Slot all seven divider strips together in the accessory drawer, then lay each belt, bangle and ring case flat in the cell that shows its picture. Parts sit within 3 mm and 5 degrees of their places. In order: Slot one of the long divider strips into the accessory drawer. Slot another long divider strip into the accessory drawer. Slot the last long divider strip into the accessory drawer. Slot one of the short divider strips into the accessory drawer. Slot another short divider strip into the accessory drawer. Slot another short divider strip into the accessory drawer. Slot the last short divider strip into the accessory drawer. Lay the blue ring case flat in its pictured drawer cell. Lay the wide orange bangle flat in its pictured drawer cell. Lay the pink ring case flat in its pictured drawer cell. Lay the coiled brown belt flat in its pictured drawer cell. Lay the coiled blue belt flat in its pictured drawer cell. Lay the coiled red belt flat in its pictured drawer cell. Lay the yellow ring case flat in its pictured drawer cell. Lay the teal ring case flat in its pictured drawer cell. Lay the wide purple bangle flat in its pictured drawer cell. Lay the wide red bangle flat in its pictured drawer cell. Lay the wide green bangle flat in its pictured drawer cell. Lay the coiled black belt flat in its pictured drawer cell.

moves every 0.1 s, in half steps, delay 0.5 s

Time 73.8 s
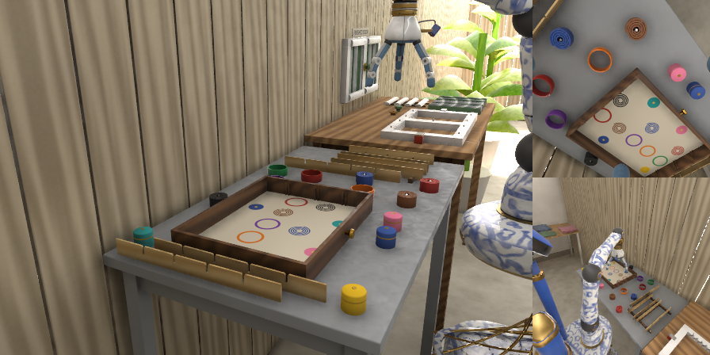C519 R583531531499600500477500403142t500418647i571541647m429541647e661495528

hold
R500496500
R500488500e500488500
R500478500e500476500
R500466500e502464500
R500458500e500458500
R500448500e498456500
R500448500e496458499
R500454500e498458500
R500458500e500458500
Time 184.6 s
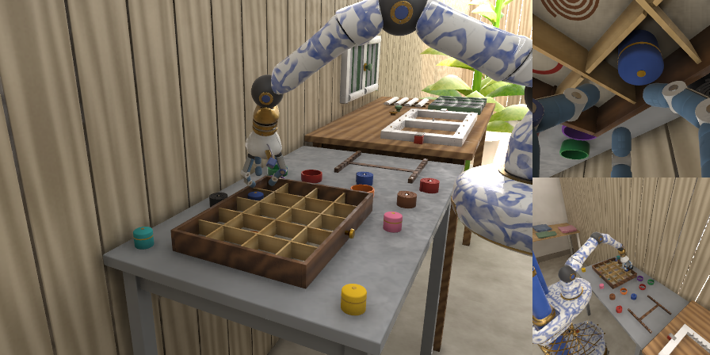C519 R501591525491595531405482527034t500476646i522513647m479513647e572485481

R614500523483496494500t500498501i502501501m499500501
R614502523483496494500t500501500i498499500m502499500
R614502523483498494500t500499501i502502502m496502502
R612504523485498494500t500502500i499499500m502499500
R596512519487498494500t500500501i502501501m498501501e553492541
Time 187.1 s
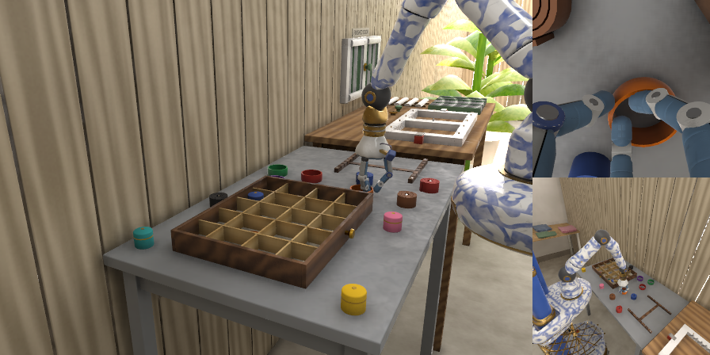C519 R572605539499600500403499523014t500486647i513508647m488508647e603472512

Rt500505498i496497497m504497497
Rt500510496i490494493m509495494
R500496500t500514494i486492490m514492490
R500478500
R500454500i486492491
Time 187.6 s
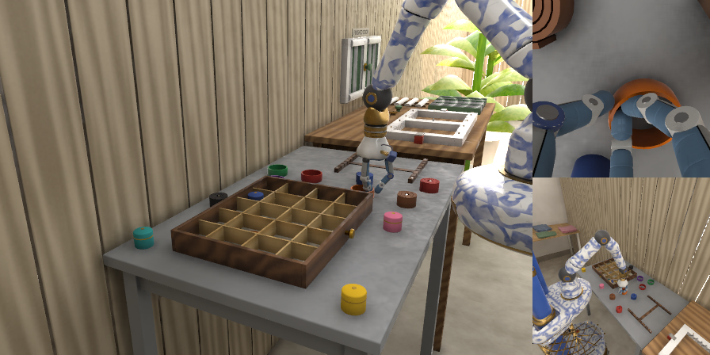C519 R573606539499600500403499523006t500485647i507504647m492505647e603472513

R497430496500498500500
R485416488498496500500
R454432464498494498500
R421458439499490496500
R401480422499486494500
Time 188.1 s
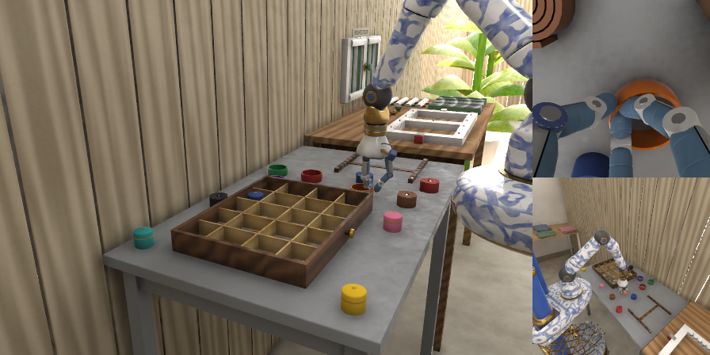C519 R573602539499600500403499523001t500488646i505503646m494503646e606469510

R400494420499484494500
R401500422499484494500
R400500420499484492500
R402500420499482492500
R400500420499482494500
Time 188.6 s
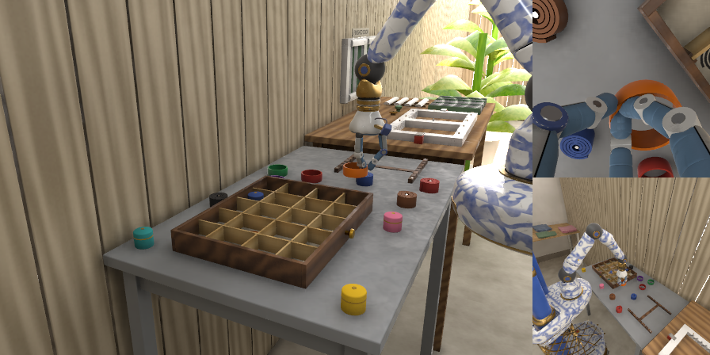C519 R564587532500600500402501519000t500488646i505503646m494503646e607462501

R400500420501482494500
R402500420501484494500
R404500421501484496500
R405500423501484496500
R411504426501488496500
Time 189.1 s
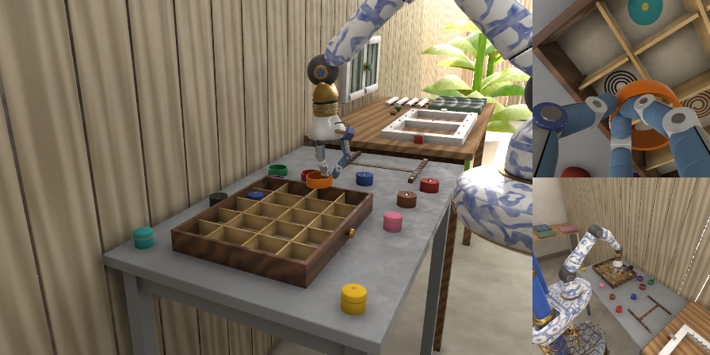C519 R537586510508600499400508503000t500488646i505503646m494503646e590469493

R424508437500490498500
R445514456500492500500
R464518471
R482514485
R494504497
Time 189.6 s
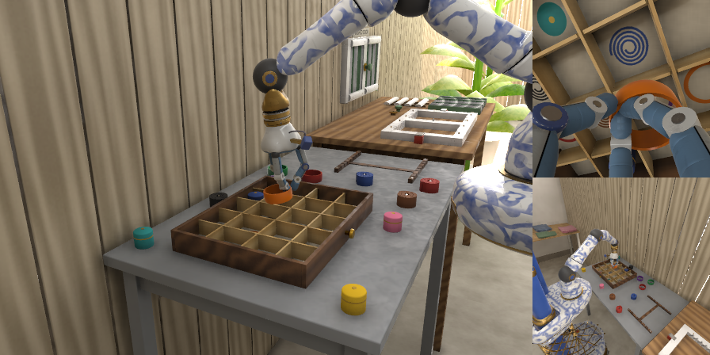C519 R510586488515599501402515488000t500488646i505503646m494503646e573485482

hold
hold
hold
hold
R500498502
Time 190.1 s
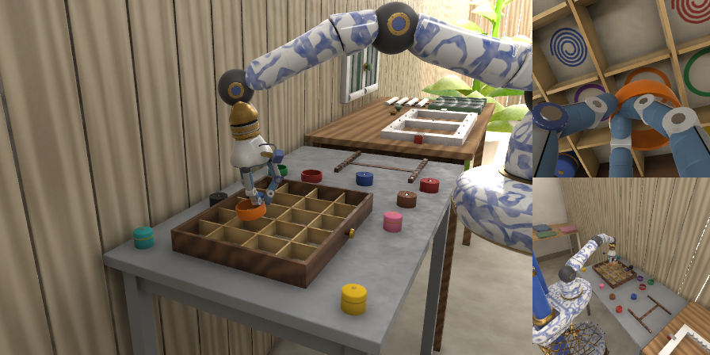C519 R497590477517599502403517483000t500488646i505503646m494503646e564500475

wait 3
R498514500
R498530500
R498544500500498498500
R500548500
R500540500
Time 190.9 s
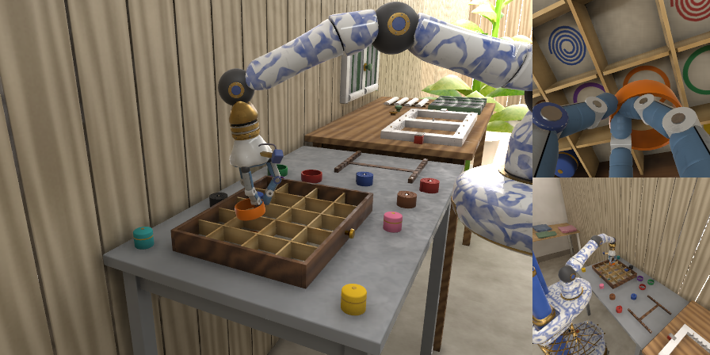C519 R497589477516599502403516483000t500488646i505503646m494503646e564500476

R498528500
R500520500
R500514498
R500508498
R500506500t500510495i487492491
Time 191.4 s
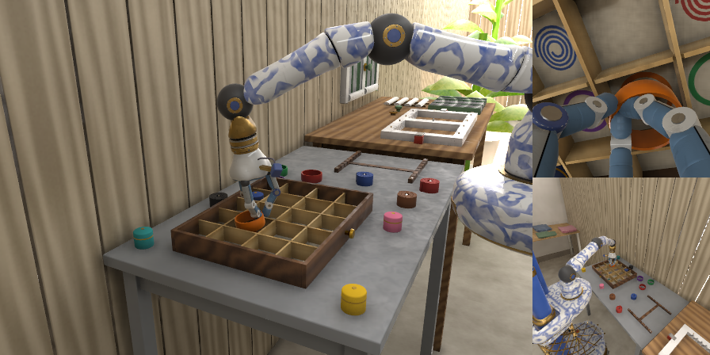C519 R497598477517599502403517482000t500488646i505503646m494503646e562506475

Rt500507496i492495494m508496494
Rt500500498i502501498m498502498
Rt500495500i509506500m491505500
Rt500494500i510506501m491505501
Rt500495501m492504502
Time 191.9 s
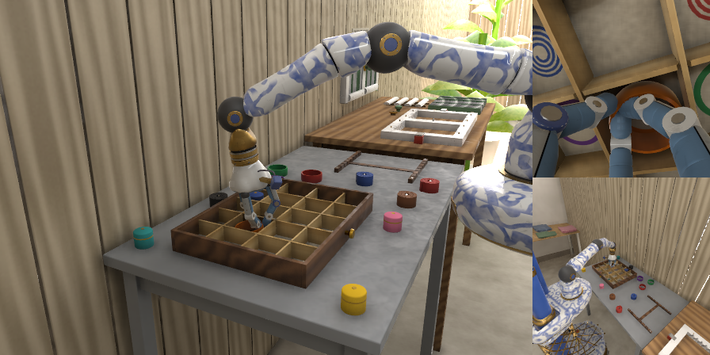C519 R496603477517599502403517482000t500488646i505503646m494503646e561509475

hold
Rt500500501
hold
R500498500t500501500i502500500
R498498500m498501500
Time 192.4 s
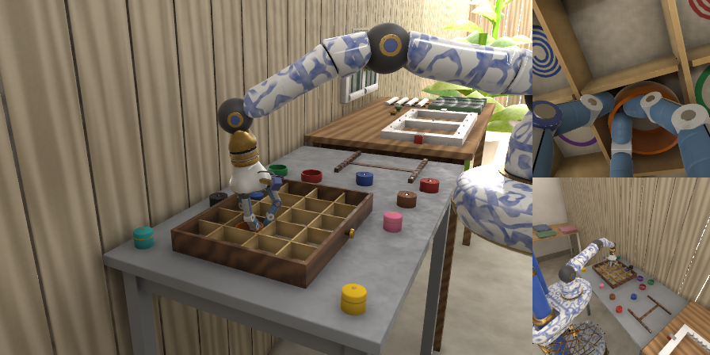C519 R496604477517599502403517482013t500484646i511507646m489507645e561509475

R496496499
R496494499m499500500
R498492500
R498494500i499500500
hold
hold
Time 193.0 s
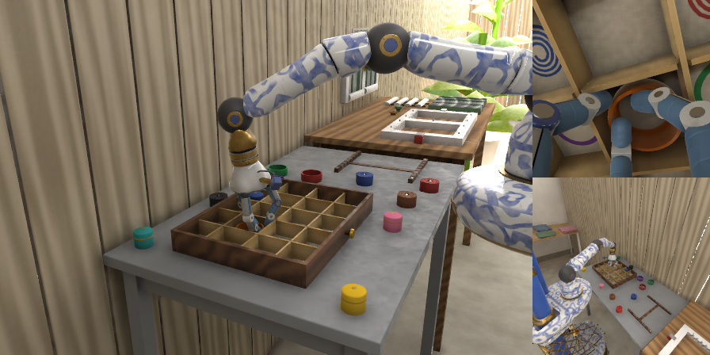C519 R496603477517599502403517482020t500482647i516509646m485509647e561510475

hold
R502476500
R506454501t500497500i503501500m498501500
R532448504497504504500t500491500i507504500m493504500
R564452506493506505500t500486500i512507500m489507500
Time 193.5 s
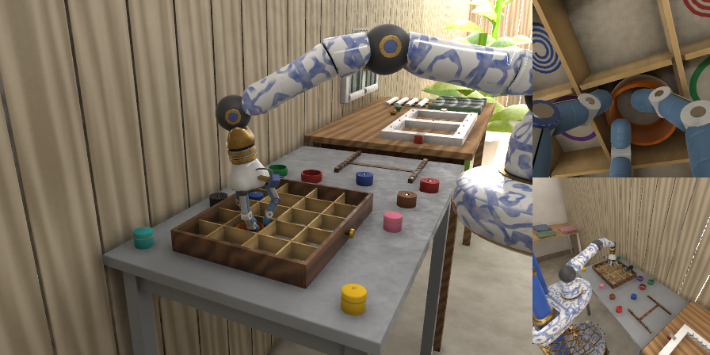C519 R495602477517599502403517482020t500482647i516509646m484509646e561510475

R599468511491508509500t500483500i515509500m485509500
R619486512489510511500t500486500i513508500m487508500
R629496513487512510500
R631498513484514512500
R631500513484514514500
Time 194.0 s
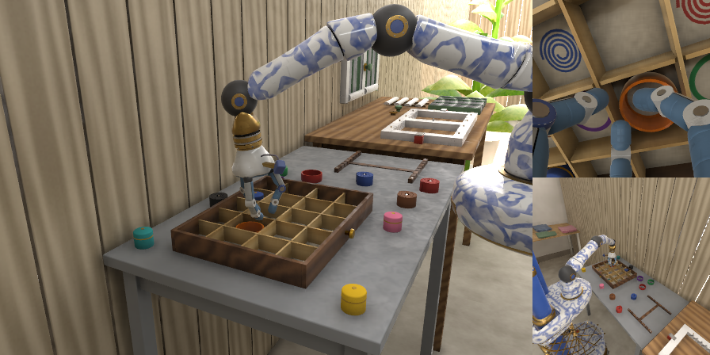C519 R500594477515599501403515483029t500477647i519511646m481511646e563501476

R630500511486514512500
R628502511486514512500e588452540
R626502511486512512500e589462546
R614506511489510511500
R596514509493508507500
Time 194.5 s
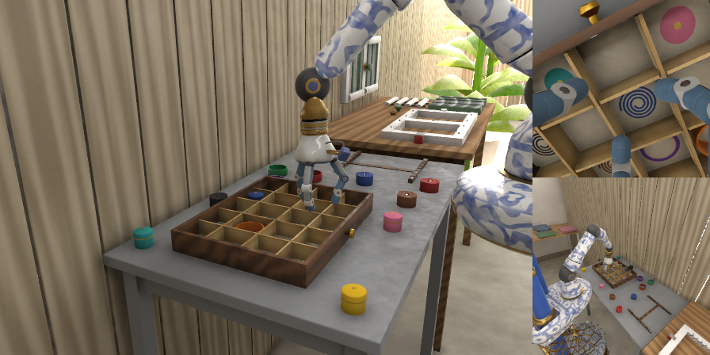C519 R532590480502599489400501492062t500461647i533519646m466520647e585471485

R568524505495506505500
R540526501496504503500
R518518502
R506506501
hold
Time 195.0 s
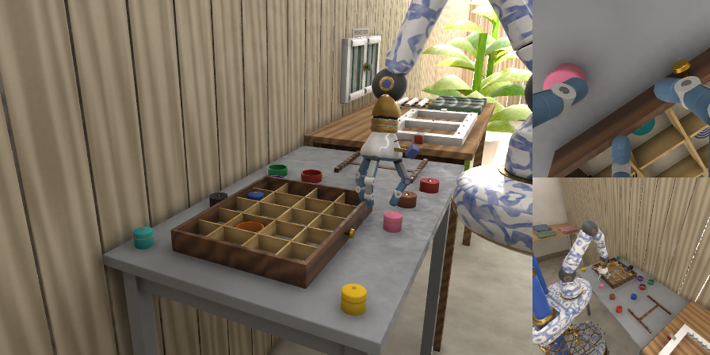C519 R567592483487597479401488505063t500461647i534520646m466520647e611458497

hold
R497512504t500502500i499499500m502499500
R495524505t500504499i496497499m504497499
R497526504t500502500i499499500m502499500
R500522500502502500500
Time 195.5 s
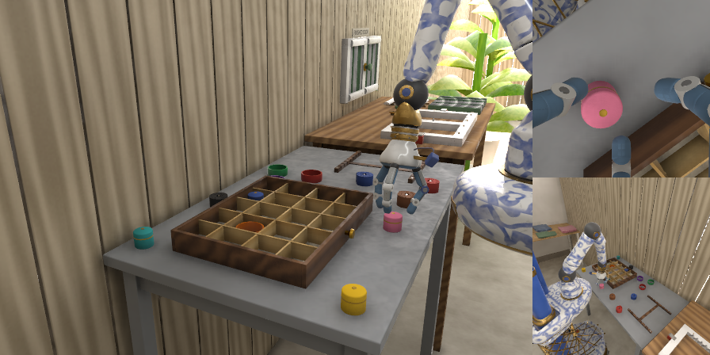C519 R572596483485596478401486507063t500461647i534520646m466520647e612460502

Rt500499500
R500504500
hold
Rt500505500i496498500m504498500
hold
